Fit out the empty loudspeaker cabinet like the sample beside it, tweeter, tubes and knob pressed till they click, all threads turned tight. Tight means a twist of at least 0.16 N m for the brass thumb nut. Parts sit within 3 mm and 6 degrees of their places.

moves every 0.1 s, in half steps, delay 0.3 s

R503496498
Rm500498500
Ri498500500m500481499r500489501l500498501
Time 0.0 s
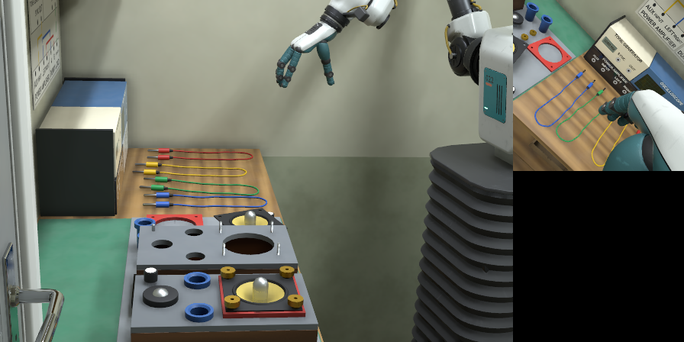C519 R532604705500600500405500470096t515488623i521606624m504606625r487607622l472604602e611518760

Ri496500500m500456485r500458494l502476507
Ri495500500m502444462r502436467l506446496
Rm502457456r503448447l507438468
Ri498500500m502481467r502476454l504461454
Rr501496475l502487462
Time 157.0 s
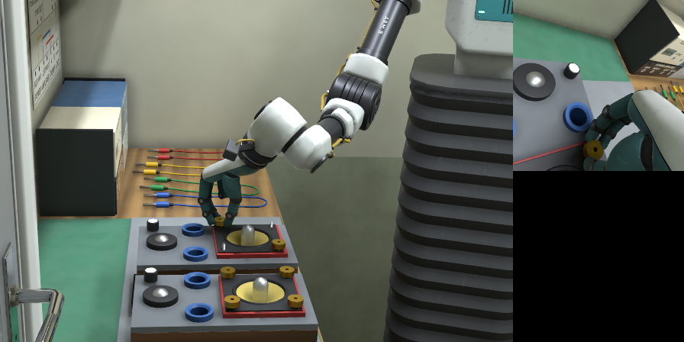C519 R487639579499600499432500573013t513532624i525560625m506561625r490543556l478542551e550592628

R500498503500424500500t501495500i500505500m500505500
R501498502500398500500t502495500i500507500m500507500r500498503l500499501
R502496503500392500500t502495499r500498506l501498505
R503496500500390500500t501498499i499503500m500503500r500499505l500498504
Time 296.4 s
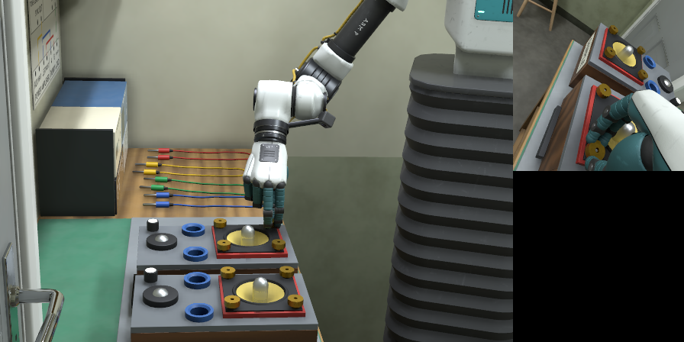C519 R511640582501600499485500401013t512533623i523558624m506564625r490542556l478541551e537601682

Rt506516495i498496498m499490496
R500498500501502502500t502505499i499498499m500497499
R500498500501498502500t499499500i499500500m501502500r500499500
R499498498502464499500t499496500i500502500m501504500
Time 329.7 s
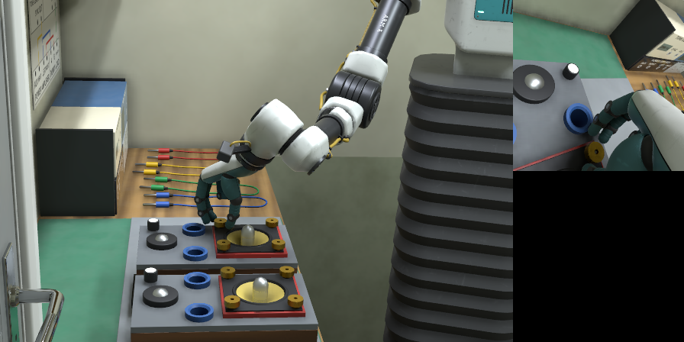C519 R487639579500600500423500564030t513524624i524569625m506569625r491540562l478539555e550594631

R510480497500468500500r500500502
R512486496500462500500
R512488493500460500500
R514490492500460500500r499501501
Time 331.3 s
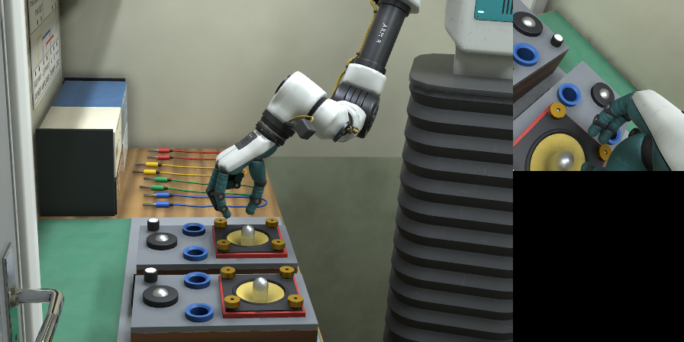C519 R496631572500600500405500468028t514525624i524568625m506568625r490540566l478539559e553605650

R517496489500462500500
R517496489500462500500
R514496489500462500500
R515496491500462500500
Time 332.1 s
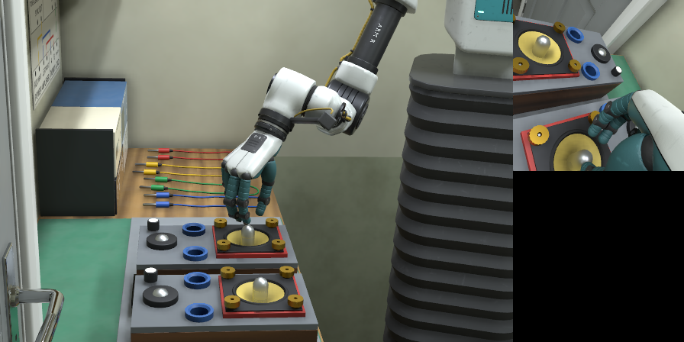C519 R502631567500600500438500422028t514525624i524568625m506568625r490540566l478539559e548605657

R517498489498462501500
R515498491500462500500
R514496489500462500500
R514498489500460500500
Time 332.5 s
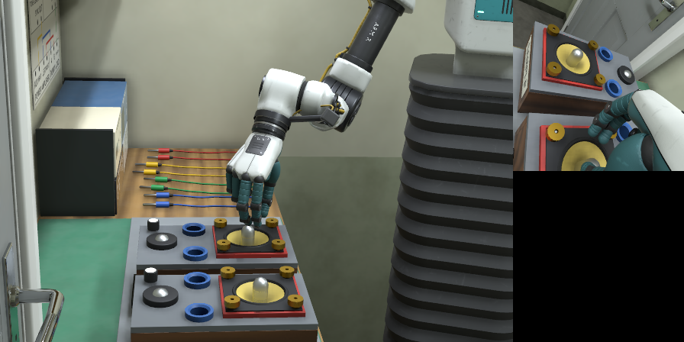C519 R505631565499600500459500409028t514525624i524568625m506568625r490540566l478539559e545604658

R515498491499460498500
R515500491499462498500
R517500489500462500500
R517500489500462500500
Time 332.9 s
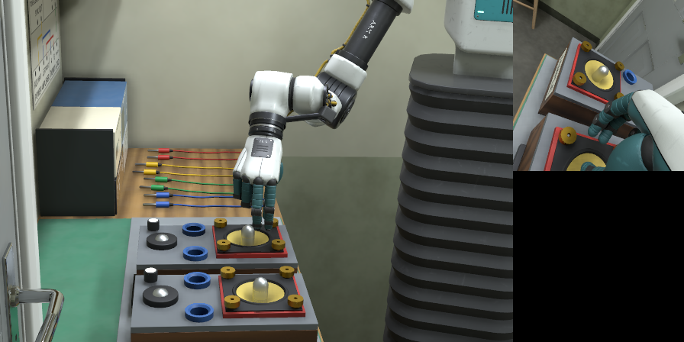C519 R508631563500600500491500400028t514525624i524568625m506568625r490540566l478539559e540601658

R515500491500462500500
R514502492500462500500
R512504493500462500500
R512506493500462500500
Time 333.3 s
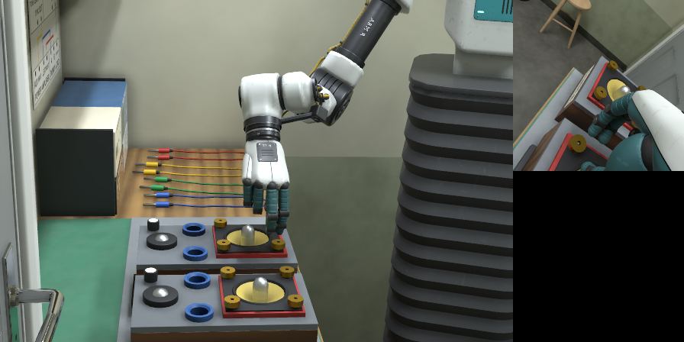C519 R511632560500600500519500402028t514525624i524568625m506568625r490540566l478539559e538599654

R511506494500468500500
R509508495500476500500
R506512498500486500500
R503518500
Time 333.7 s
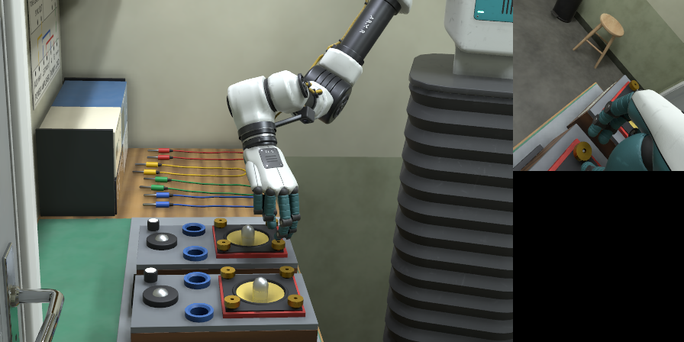C519 R513634559500600500542500409028t514525624i524568625m506568625r490540566l478539559e537597650

R501520502
R502518503
R504510502
R503502500
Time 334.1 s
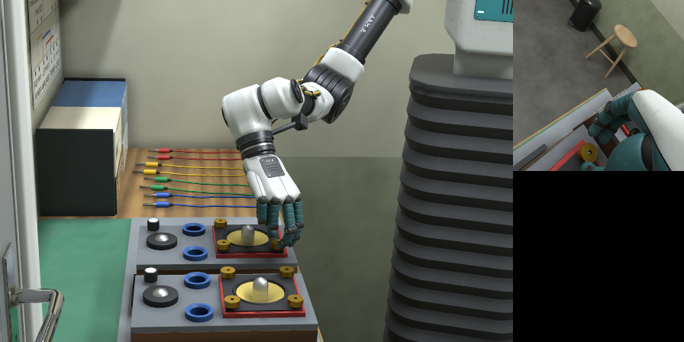C519 R513638558500600500550500413028t514525624i524568625m506568625r490540566l478539559e538596647

hold
hold
R503496500
R504496502t500505500i500496500m500495500
Rt500509500
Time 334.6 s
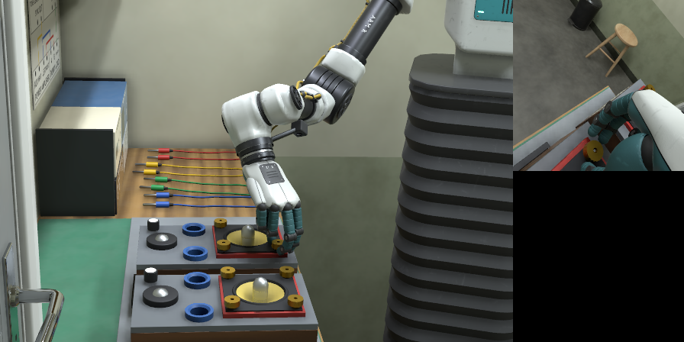C519 R513640558500600500549500413028t515525624i524568625m506568625r490540566l478539559e538596647

Rt500504500i500496500m500494500
Ri500495500m500495500
R503496500t501498500
Rt501504499i499499500m500498499
Rt502514496i499497498m500495497r500501498l501500498
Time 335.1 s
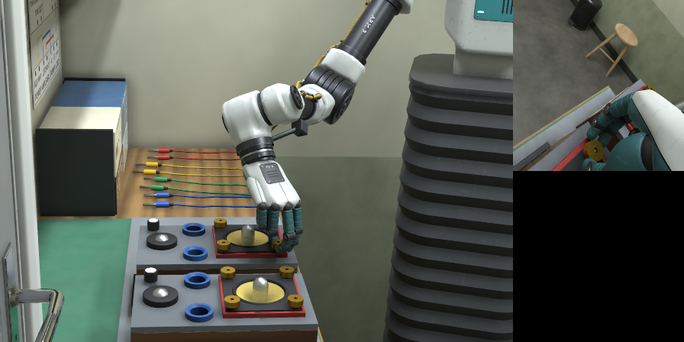C519 R513640559500600500549500413019t514529624i524564625m506562626r490540566l478539559e538596647

Rt502522493i498493497m499490495r500500497
Rt502523492i499491497m499489495l501501497
R503494500500502500500m499488495r500500497
R503494500500508500500r500500497l501500498
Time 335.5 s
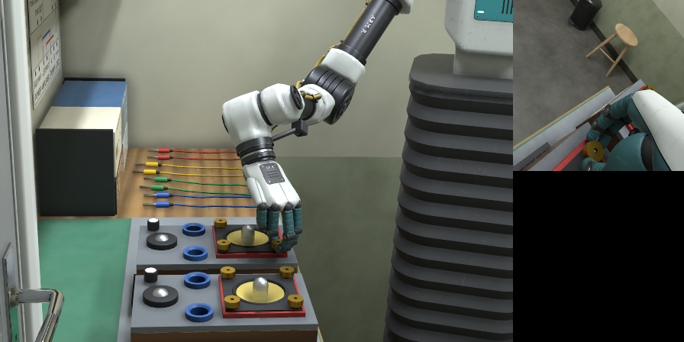C519 R513640559500600500549500413015t515531624i523560624m506561625r490540565l479539558e538596647

R503496500500532500500r500500497l500500498
R503496500498556501500r500500497l500500498
R503494500498568501500
R503496500500570500500t501522492r500501497l500501498
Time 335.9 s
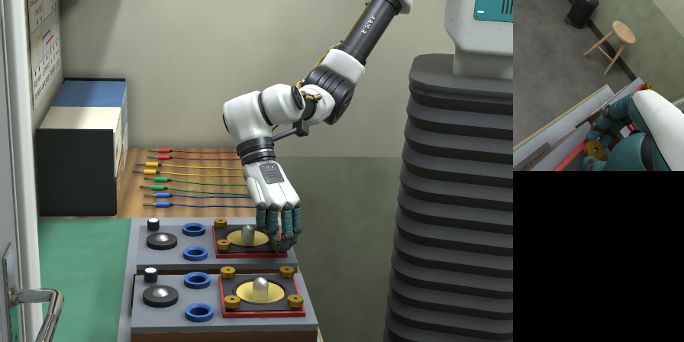C519 R513640559500600500540500409014t515531624i524560624m505561625r490540561l479540555e539598649

R503496500500570500500
R503496500501570502500
R503496500501570502500r500501498l500501498
R503496500501570502500
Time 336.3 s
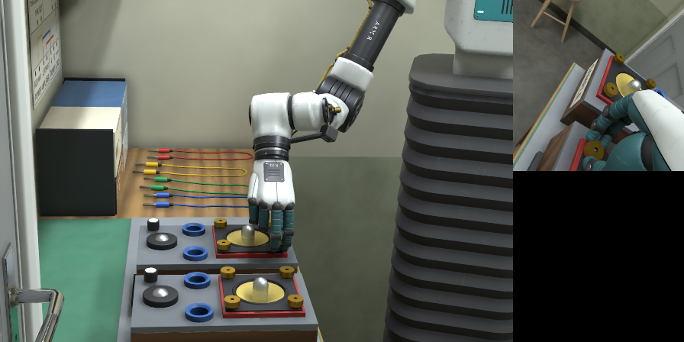C519 R513640559501600500498500400013t515532624i524559624m505561625r490541559l479540553e545603653

R502496499501572502500
R502494499501566502500t505521492i498492497r499501499
R503494500500542503500
hold
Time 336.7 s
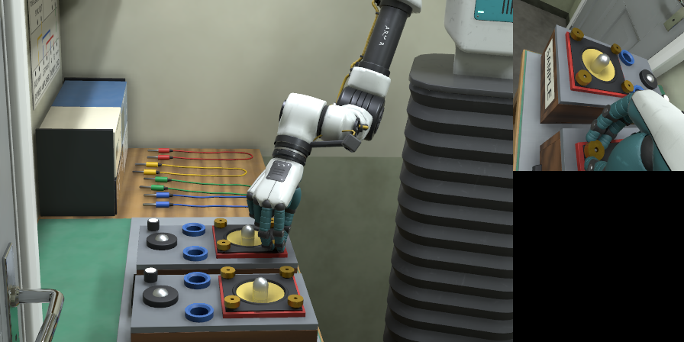C519 R513640558501600500443500417013t511532623i524559624m505561625r490542556l478542551e559607650

R501494502500502500500
hold
hold
hold
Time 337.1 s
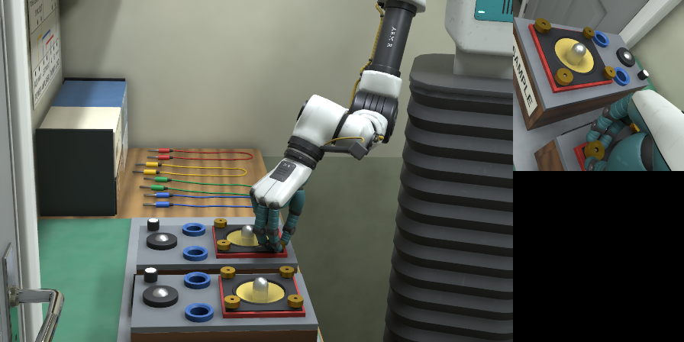C519 R513640558500600500429500429013t513532623i524559624m505561625r490542556l478542551e563608648

hold
R502494499
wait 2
R502494499500502500500t503511497i499496498m500494497
R502494499500498500500t500501500i500499500m500499500
R502494499500466500500t500498500i500502500m500502500
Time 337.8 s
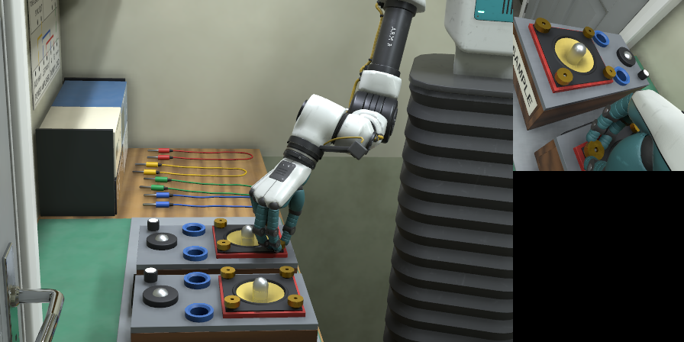C519 R513640558500600500429500429013t514532623i523560624m505561625r490542556l478542551e563607647

R503494500500428500500t500497500i500505500m500504500
R501496502500410500500t501496499i500507500m500507499r500499502l500499501
R501498504500410500500t501496500i500506501m501506500r501497503l500499503
R502498503500410500500i500504501r500499506
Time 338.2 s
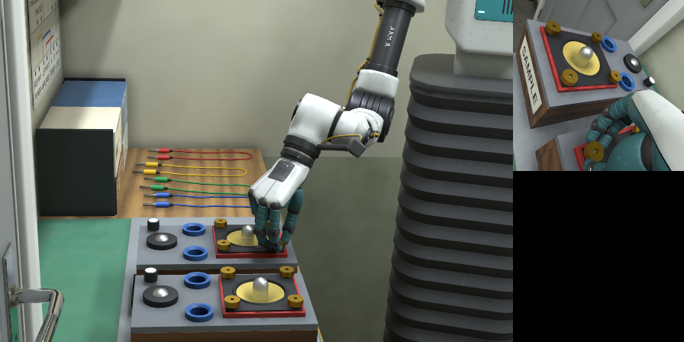C519 R513640558500600500442500419018t513529624i524560624m505562626r490542556l478542551e561607648

R504498502500412500500t501499501r500499504l501498506
R502496503500412500500r500500503l501500503
R502496503500416497500r500500502l500500503
R502496503500444497500r500500502l500500502
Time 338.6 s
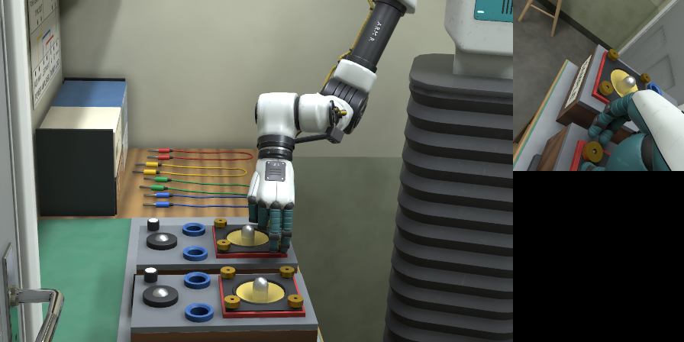C519 R513639558499600500504500400028t514525624i524567625m506568625r490540560l478541554e547604653

Rr500500502l500500502
Rr500500502
Rt500506500i500496500m500495500r500500503l501499501
Rr500500502l501499501
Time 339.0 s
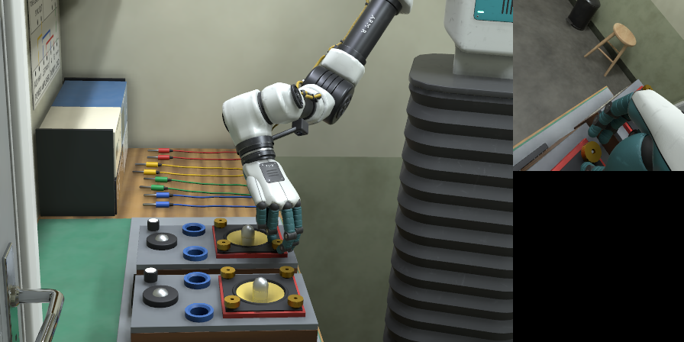C519 R513639558500600500550500413028t515525625i524568625m506568625r490540563l478540558e538596647

Ri500496500m500495500
Rt500500499i500495500m500495500
Rt500501499i500498500m500498500
Rt501507498i500498499m500498499r500500499
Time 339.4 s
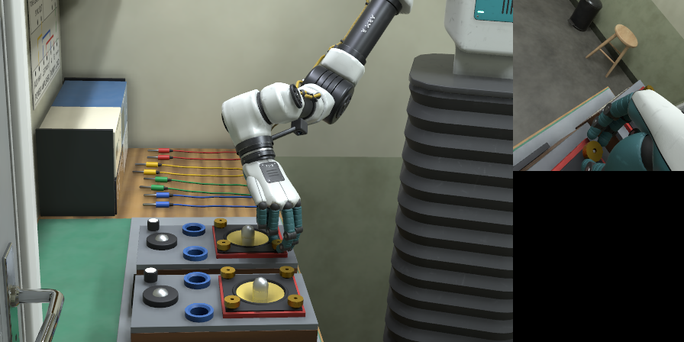C519 R513639559500600500550500413021t515529625i524564625m506564625r490540566l479539559e538596647

Rt501515496i499496498m500496497r500500497l500500498
Rt501513497i499497499m500497498l501500497
Rt501512497i499497499m500497498r500500497
R503496500500502500500t502514496i499495498m500495498r500500497l501501497
R503496500500508500500t502516496i499493498m500494498r500500497
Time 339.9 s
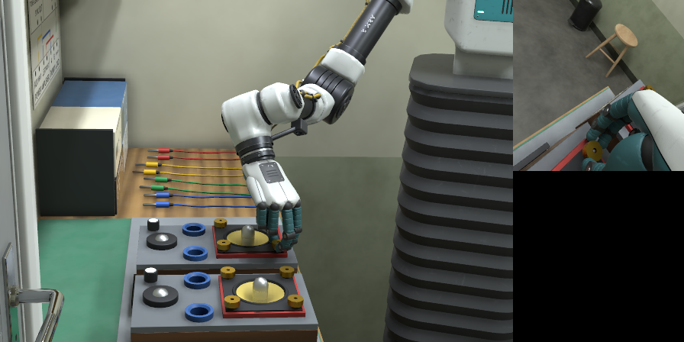C519 R513639559500600500550500413016t515530624i523562625m506561624r490540564l479539558e538596647

R503496500498532501500t502517495m500493498r500500497l500500498
R503496500498556501500t502518494i499492498m499493497r500500497l500500498
R504496499500568500500t503521492i499491497m499492496l500500498
R504496499500570500500t503523492m499491496r500501498l500501498
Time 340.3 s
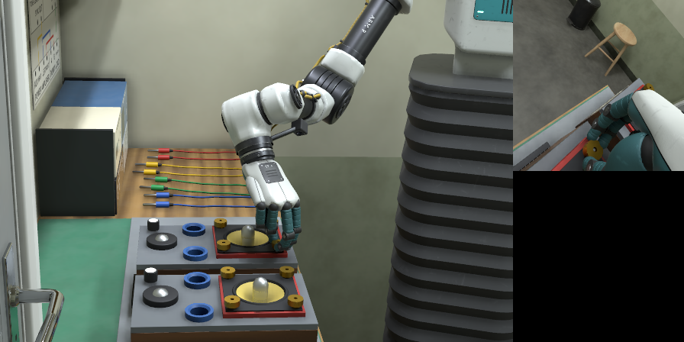C519 R513639559500600500545500411015t515531624i523562625m506561624r490540561l479540555e539598649

R504496499500572500500t504522492r500501498l500501498
R503496498500572500500
R502496499500570503500t506522492r500501499l500501499
R502496499500570503500
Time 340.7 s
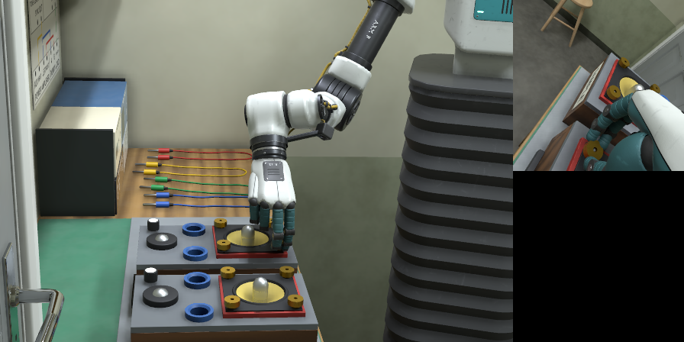C519 R513639559500600500505500400014t513532624i524561625m506561624r490540558l479540553e545603653

R502496499501572502500
R499496498501568502500m500488495r499501499l500501499
R498496501501542502500
R498496501
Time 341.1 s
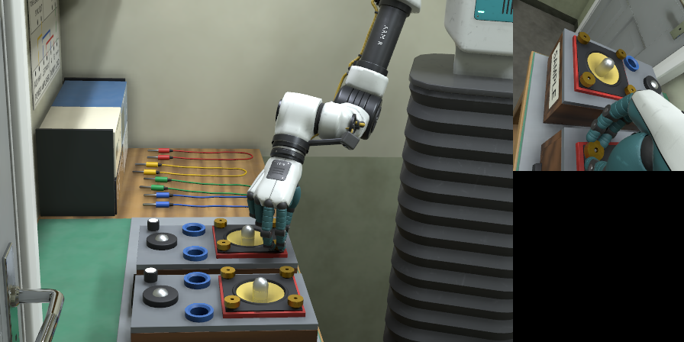C519 R514639558500600500449500414013t513532624i523559624m506563625r490541557l478541551e560607650

Rt508522492i499495498m499487494r500502500
hold
Rt506517495i499497499m499490496r500501500
R500496503500502500500t501506499i500499500m499497499r500499500
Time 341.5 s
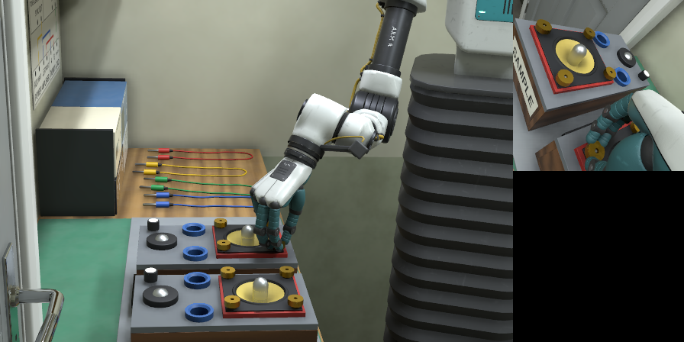C519 R514639558500600500429500429013t512532624i523558624m507563625r490542556l478542551e563607647

R500496503500498500500t499499500i500501500m500501500
R500498503500462500500t499497500i500503500m500503500
R501498502500420500500t500496500i500505500m500505500
R501496502500400500500t501495500i500508501m500505500r500499502l500498504
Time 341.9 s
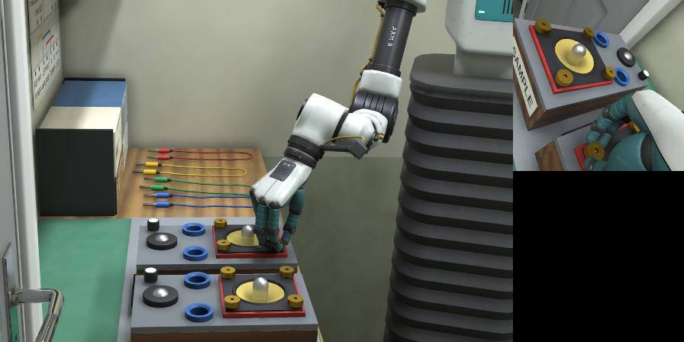C519 R514639558500600500429500430014t513531624i524559624m507563625r490543556l478542551e563607647

R501494502500398500500t502496500i500506501r500498506l500499503
R503494500498400501500t502498500i500504501m500501500r500500505l501498506
R504494502497406500500t502500500r500499503l501499502
R504494502499438498500r500500502l501498504
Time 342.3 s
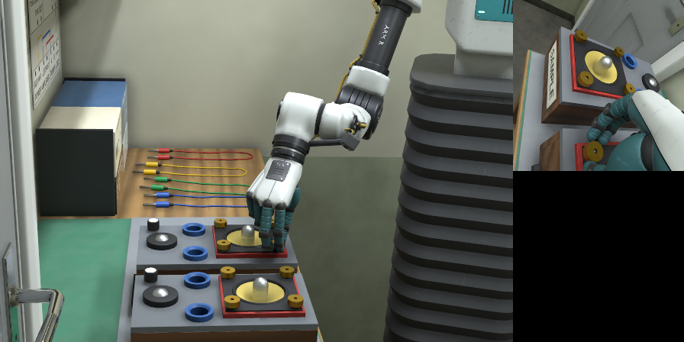C519 R513639558500600501475501403026t513526624i524565625m507568625r490541557l478541552e549605652

Rr500500502
Rr500500502l500500504
Rt500505500i500495500m499495500r500500504
hold
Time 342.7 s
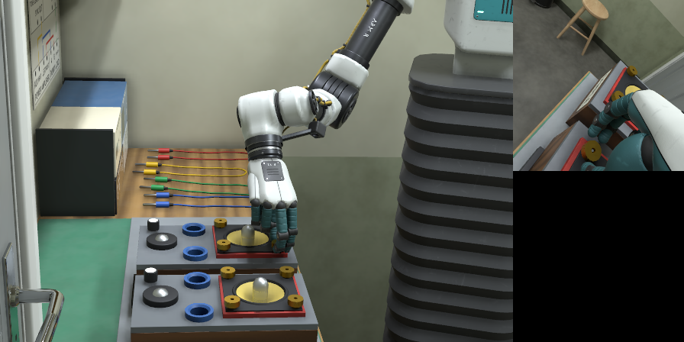C519 R513639558500600500528500404028t515525624i524568625m507569625r490540562l479539557e541599650

Ri500495500m500495500r500500502
Rt500499500i500495500m500495500
Rt500502500i500499500m500499500
Rt501510497i499496498m500497498r500500498l501500498
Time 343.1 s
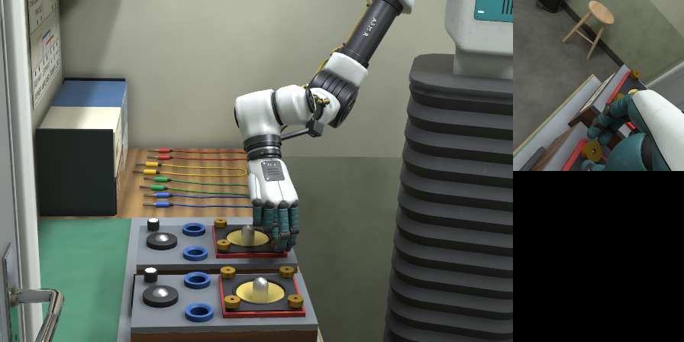C519 R513639558500600500529500404022t515528624i524564625m506565625r490540566l478539560e541599651

Rt502517495i499494497m500495497r500500497
Rt501510497i499497498m500497498l501500497
Rt501511497i499496499m500496499r500500497
R503496500498502501500t500513496i499495498m499495498r500500497l500500497
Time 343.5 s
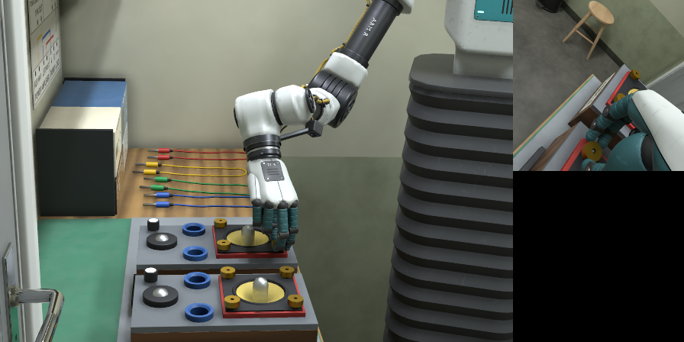C519 R513639558500600500529500404016t515530624i524561625m506562624r490540565l479539559e541599651

R503496500500508500500t500515496i499494499r500500497
R503496500500532500500t501517495i499493498m499493497r500500497l500500498
R503496500500558500500m500493497r500500497l500501498
R503496500498570501500t502519493i499492497m500492496l500501498
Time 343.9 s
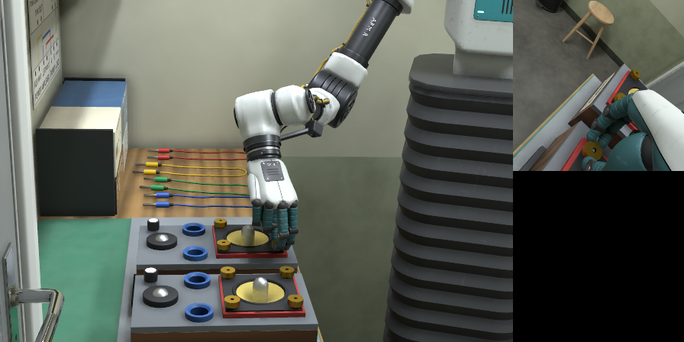C519 R513639559500600500527500404015t515531624i523561624m506561624r490540562l479540556e541600651

R502496499498572501500t504520493i499492497m500491496r500501497l500501498
R502496499500572500500t506522493i498490497m500489496l500501498
R502496499501572502500t509521493
R499496498501572502500m500488495r499501499l500501499
